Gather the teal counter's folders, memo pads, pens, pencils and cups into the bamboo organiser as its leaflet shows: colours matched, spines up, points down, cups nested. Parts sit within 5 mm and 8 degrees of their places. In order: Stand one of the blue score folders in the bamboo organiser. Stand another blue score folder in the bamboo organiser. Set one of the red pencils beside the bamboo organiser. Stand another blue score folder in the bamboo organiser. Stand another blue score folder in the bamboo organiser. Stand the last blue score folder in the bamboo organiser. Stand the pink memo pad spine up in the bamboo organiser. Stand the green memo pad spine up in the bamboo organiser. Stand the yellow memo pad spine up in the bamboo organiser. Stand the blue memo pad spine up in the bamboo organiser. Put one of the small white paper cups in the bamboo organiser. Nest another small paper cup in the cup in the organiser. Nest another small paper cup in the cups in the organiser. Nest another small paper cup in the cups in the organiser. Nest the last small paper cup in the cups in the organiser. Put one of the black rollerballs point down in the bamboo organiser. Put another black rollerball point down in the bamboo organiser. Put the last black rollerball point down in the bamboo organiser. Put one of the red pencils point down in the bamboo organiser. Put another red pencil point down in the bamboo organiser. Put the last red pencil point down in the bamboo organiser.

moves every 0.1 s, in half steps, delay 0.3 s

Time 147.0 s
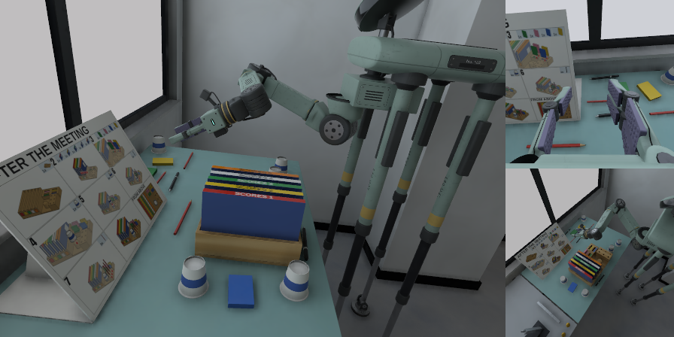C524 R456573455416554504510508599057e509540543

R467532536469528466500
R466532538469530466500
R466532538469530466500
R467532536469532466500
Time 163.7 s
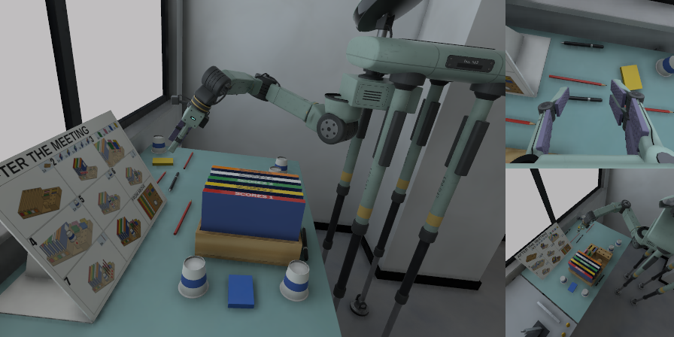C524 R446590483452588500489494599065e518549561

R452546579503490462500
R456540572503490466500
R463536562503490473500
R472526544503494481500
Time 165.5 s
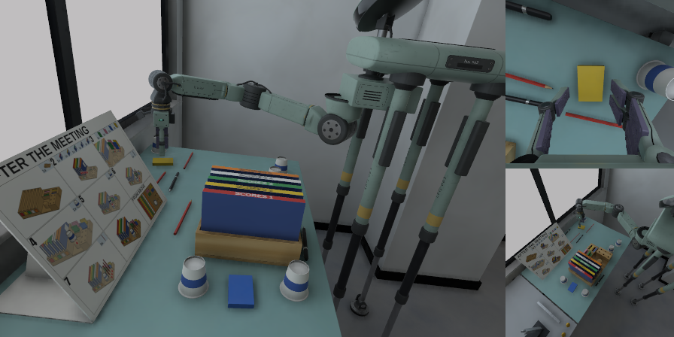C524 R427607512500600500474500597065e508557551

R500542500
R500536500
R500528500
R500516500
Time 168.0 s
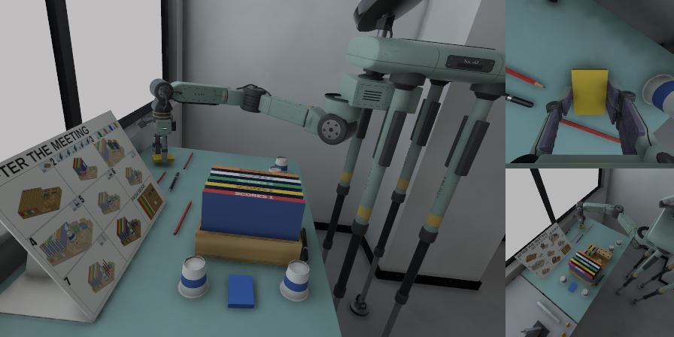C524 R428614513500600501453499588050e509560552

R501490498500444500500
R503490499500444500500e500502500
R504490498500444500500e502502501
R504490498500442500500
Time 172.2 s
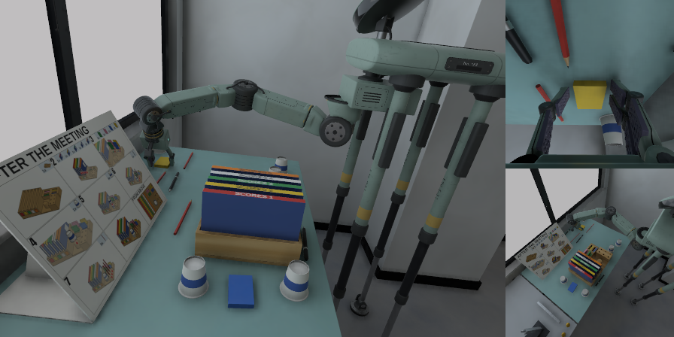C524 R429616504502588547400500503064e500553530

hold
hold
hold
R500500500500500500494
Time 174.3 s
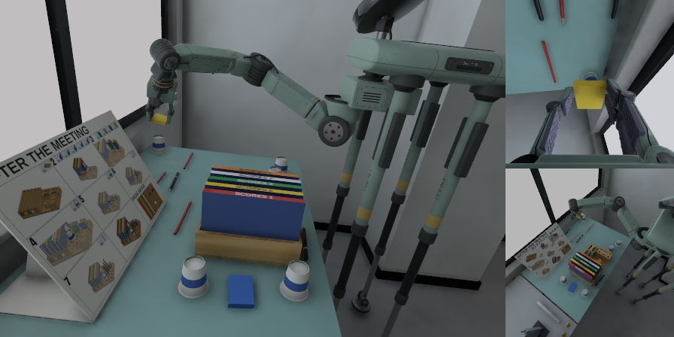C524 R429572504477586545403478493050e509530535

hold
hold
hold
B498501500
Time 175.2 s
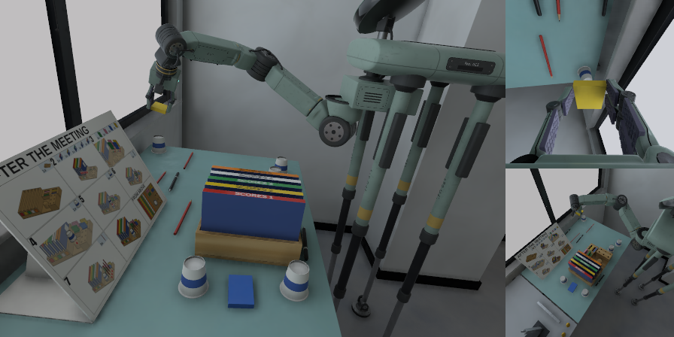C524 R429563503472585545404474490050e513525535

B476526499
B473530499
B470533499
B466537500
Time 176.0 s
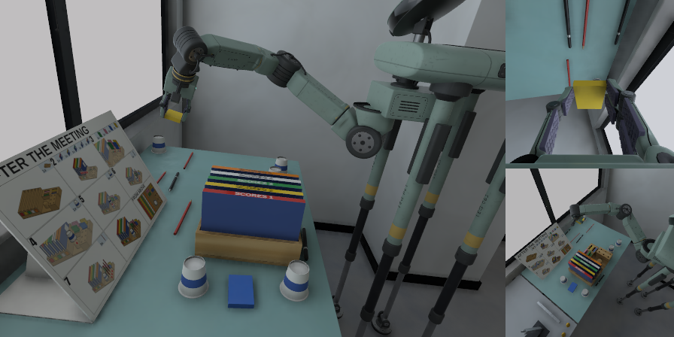C524 R448563480472585545404474490050e531525513

B460544499
B460545499
B459545499
B460543500
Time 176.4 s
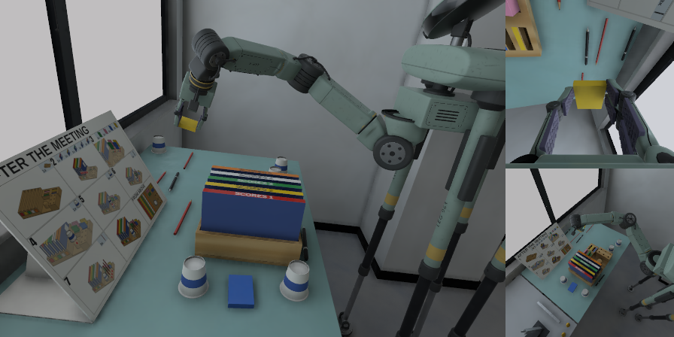C524 R464563461472585545404474490050e546525494

B460542500
B462541499
B465539499
B468536500
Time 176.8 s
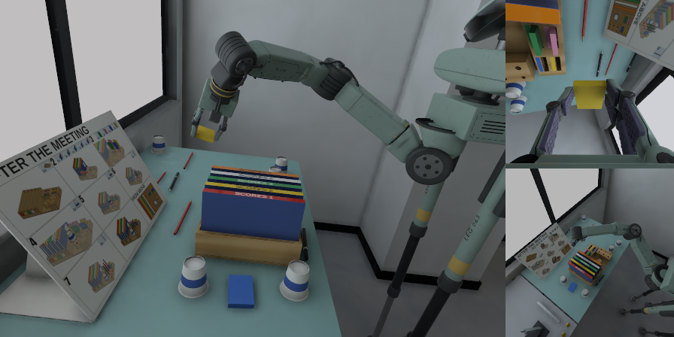C524 R480563441472585545404474491050e562525475

B469534500
B472530500
B475527499
B480522499
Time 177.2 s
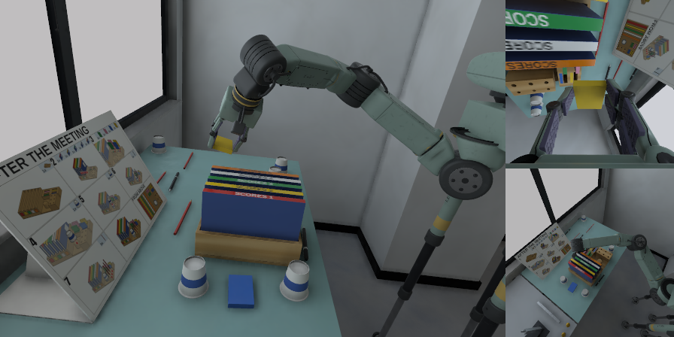C524 R493563424472585545404474491050e576525457

B484518500
B488513500
B491509500
B496505500
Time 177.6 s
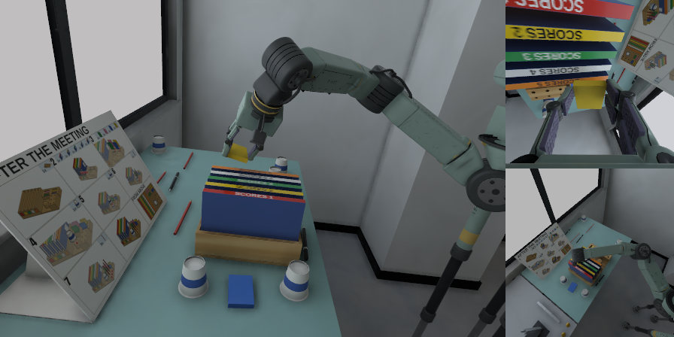C524 R503563413472585546404473491050e586525445

hold
hold
hold
hold
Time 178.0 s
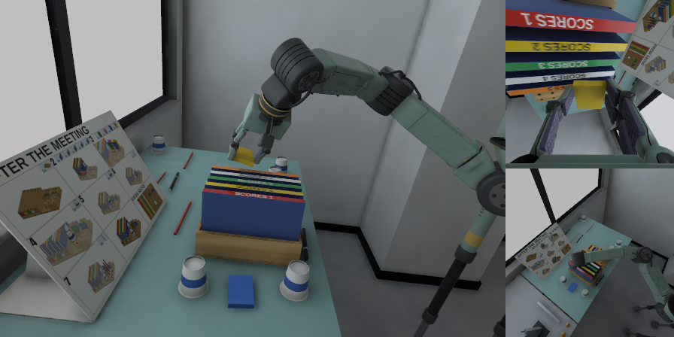C524 R505563410472585545404473491050e590525441

hold
hold
hold
R497500508492500502500
R492500516482500503500
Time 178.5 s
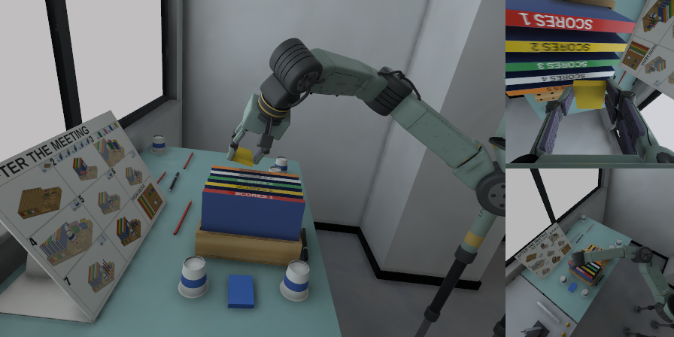C524 R505563410472585545404474491050e589525441

R489498528469502504500
R485498538458506506500
R483498549454510513500e527536577
R482498555452516519500e527556584
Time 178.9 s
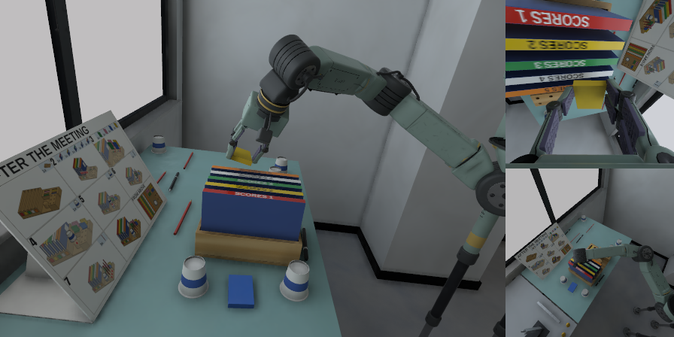C524 R504563412471588538404472493050e590525443

R485500557456522524500e536558585
R488504559461528527500e545552581
R490510556463532528500
R492516550464534527500
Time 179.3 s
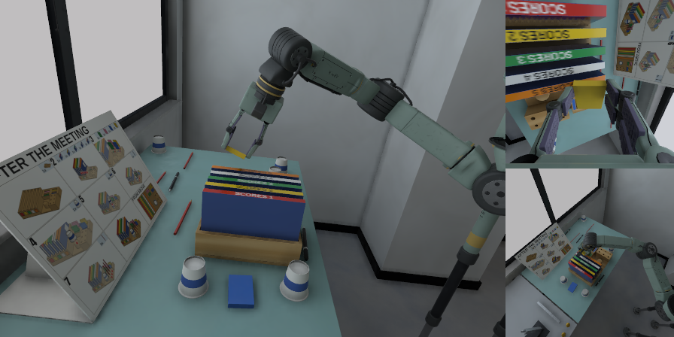C524 R501562422464593510408463513050e595533458

R491524547466536523500
R491528547465538521500
R492530550465540521500
R491530551467540522500
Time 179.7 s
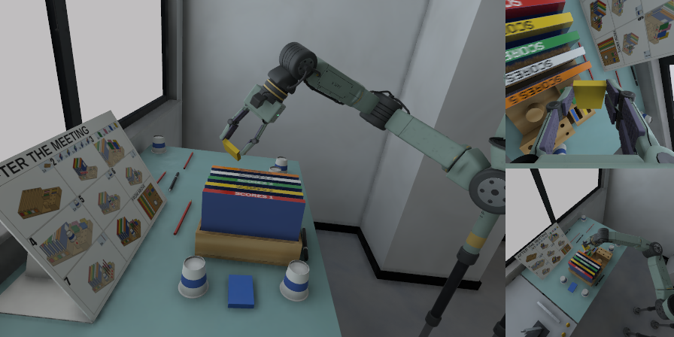C524 R499565433447585497423454545050e605543474

R492530554472540522500
R493532559470540524500
R494536558469538526500
R493540555468538524500
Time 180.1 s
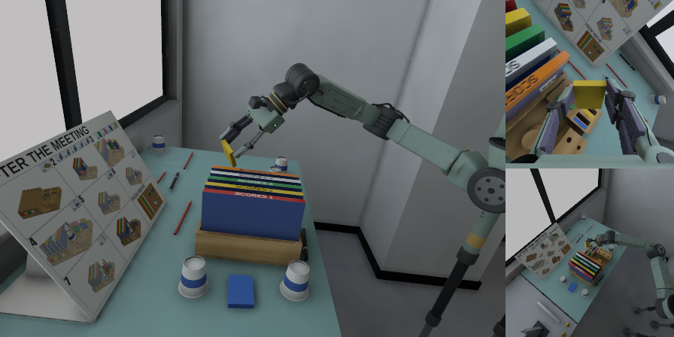C524 R497571444433574495448458575050e614554483

R495548549466536523500
R495552544464534522500
R497554538464530522500
R497550531466524519500
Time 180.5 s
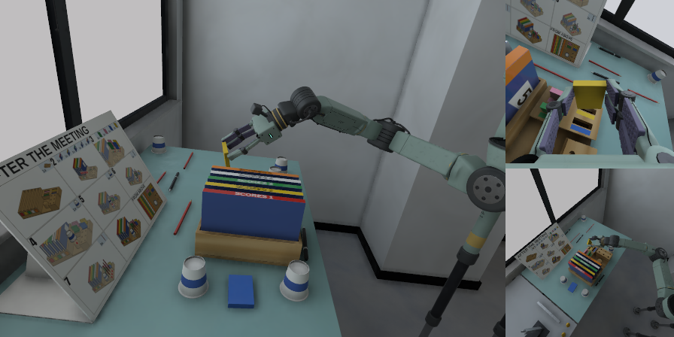C524 R495579456421561500479472593050e622567490

R496538521475516513500
R499526513485510509500
R500510504492506505500
hold
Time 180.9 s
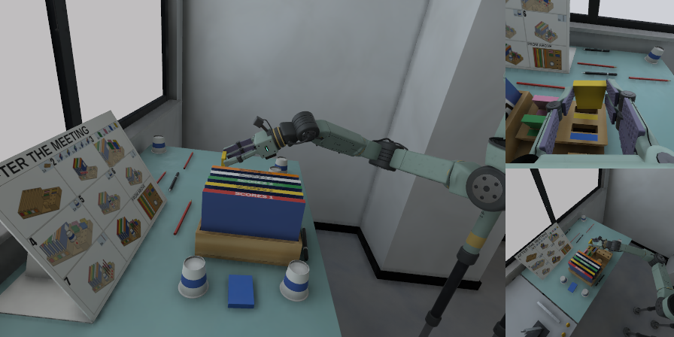C524 R494590464413549503501495600050e629585491

R500500500
hold
hold
hold
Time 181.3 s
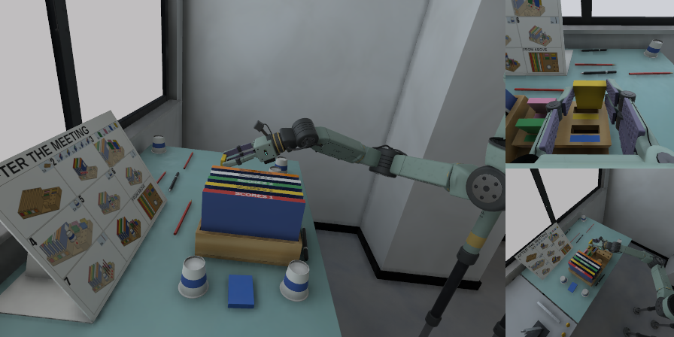C524 R494592465412547504504500600050e630591490

R497500501
hold
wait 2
R505502492502500501500
R508506484
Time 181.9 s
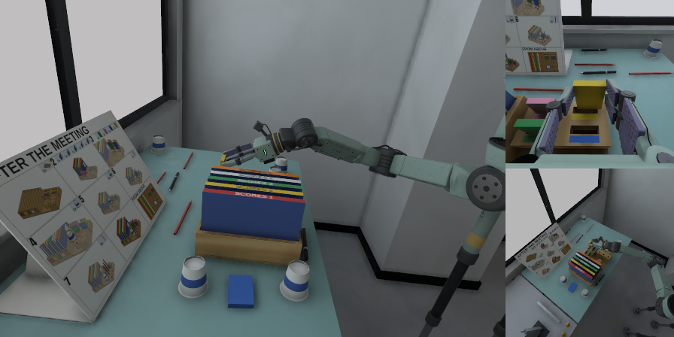C524 R494592465412547504504500600050e630591490

R507514485
R503522495
R500532500
R500536500
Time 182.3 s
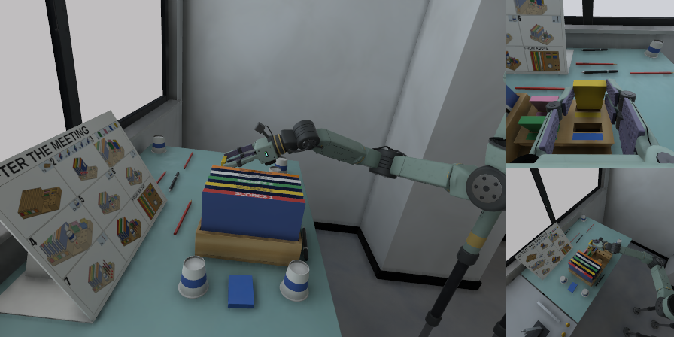C524 R495593463412546504504499600050e630592490

R500534500
R500526500500500500510
R500514500500500500507
hold
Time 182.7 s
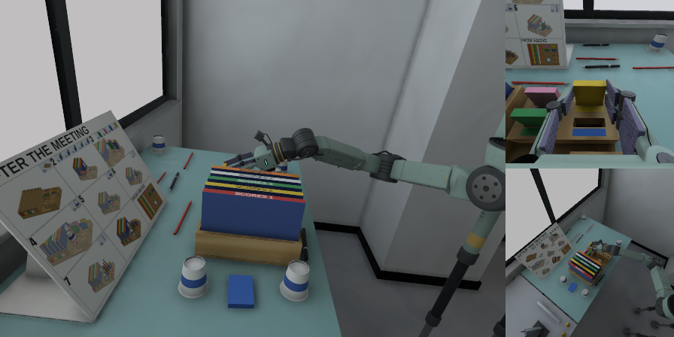C524 R495600462412547504504499600050e631596489

hold
hold
hold
R507484500
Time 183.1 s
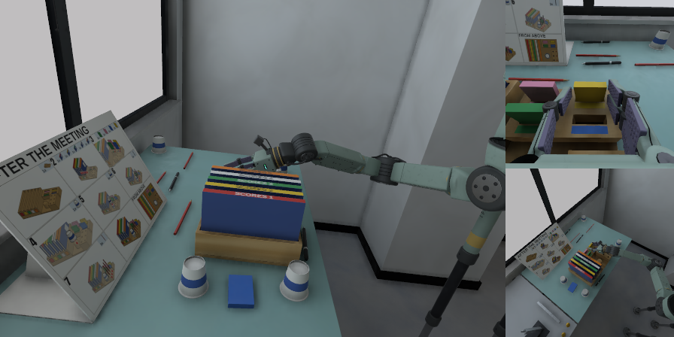C524 R495603462412546504504499600057e632598488

R517466499502498501500
R522450495505492503500
R523442486508482505500
R523426467516468505500
R522418450522456502500
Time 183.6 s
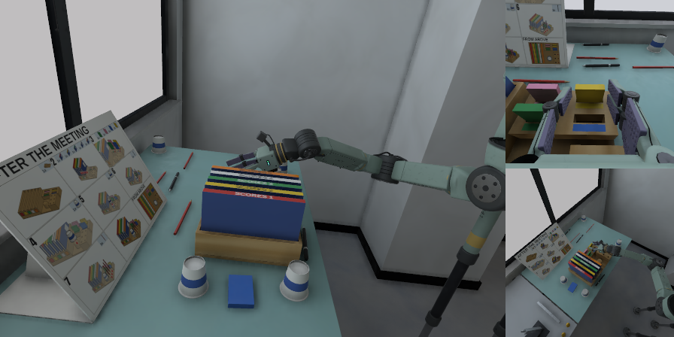C524 R497598462411546504503498600057e633597489

R519416434524452496500
R515422424523452491507
R513434413522456488500
R512444403523458486500
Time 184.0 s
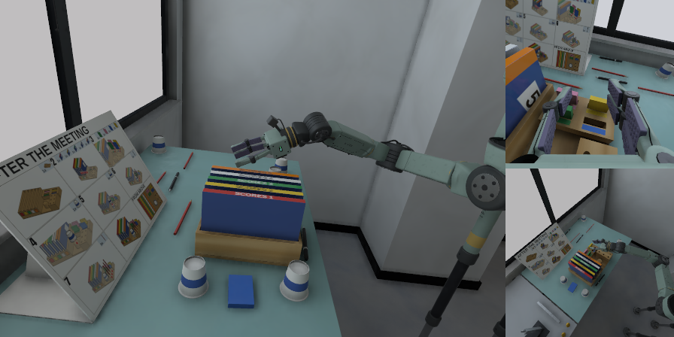C524 R502582454411544487479485597057e636586493

R511458398522462484500
R510470395524466482500
R510480392525470480500
R510488388525470480500
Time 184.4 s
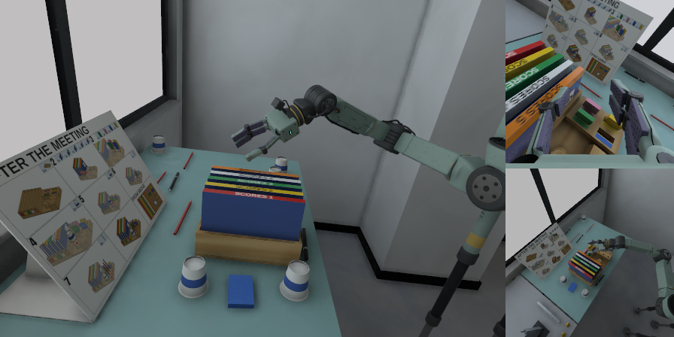C524 R505569436423556469449474582064e630569493

R510498388526472478500
R509506394526474478500
R507512393527474480500
R506520394530474479500
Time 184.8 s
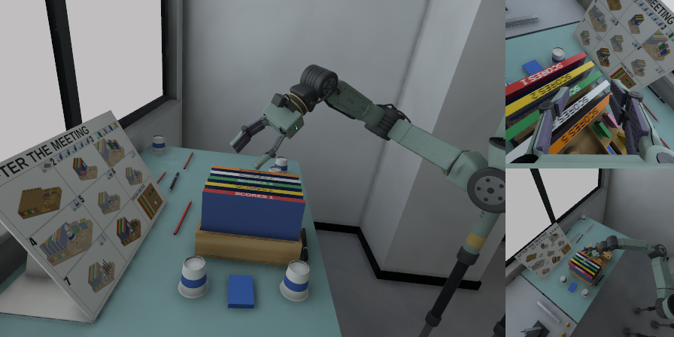C524 R507565412440571465428470562064e615554485

R508532396533474478500
R508544398536474478500
R509558408541476477500
R508568417543478478500
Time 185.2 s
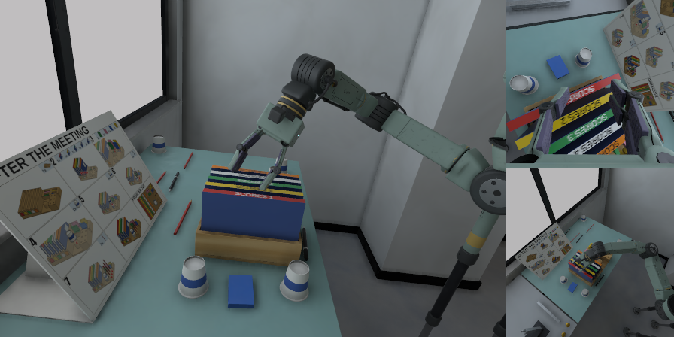C524 R509569390458586472413471541064e600543469

R509578427547480478500
R509582437549482479500
R504582446551484480500
R500580452552484479500
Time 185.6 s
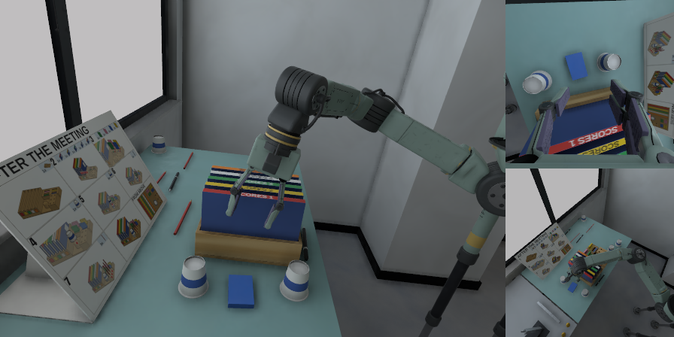C524 R511581371477597494404479517064e585538445

R495568459548488481500
R490554467543490485500
R490536479533492490500
R493524486520494494500
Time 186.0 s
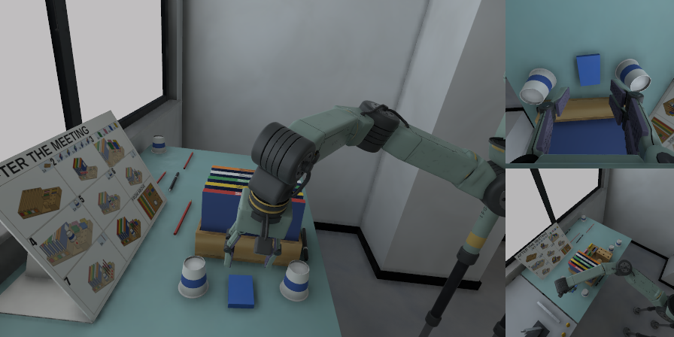C524 R511598360492596528400492500064e576542416

R494512494511498498500
R498504499
hold
hold
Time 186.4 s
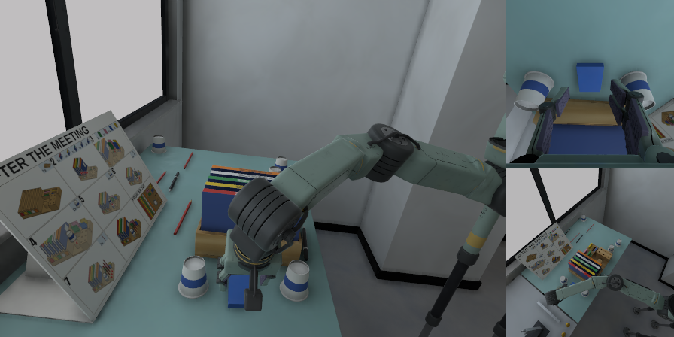C524 R510605356497588547400500494064e574549393

R500514500
R498528499
R499540502
R500540500
